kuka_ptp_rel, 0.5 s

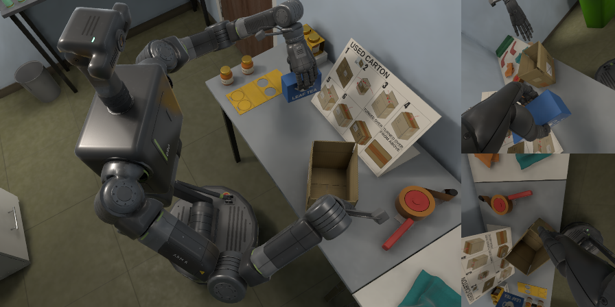R joints 52 24 -23 91 69 -102 132, 534 -99 312, 12 94 -31, 11 -32 -94, 28, tips 55 104 74, 26 141 101, 5 153 102, -18 144 97, -40 122 86. L joints 42 53 -18 103 86 -94 -38, 438 303 269, 4 9 -100, -37 93 6, 51, tips 16 -13 125, 21 -79 125, 4 -79 125, -13 -79 122, -27 -77 109. Torso joints 357. Base. Camera 394 -469 1123, -16 48 -86, 99 9 -14

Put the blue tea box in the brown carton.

R: PTP_REL {A1 -0.03, A2 0.02, A3 0.02, A4 0.11, A5 0.01, A6 -0.02, A7 0.05}
R: GRIP(27.9)
L: PTP_REL {A1 12.86, A2 -13.90, A3 -10.65, A4 -2.42, A5 -5.72, A6 -3.39, A7 2.82}
L: GRIP(36.5)
L: SET_thumb({thumb_x -1.1, thumb_y 0.1, thumb_z -0.5})
L: SET_ring({ring_x 0.3, ring_y 0.9, ring_z 0.2})
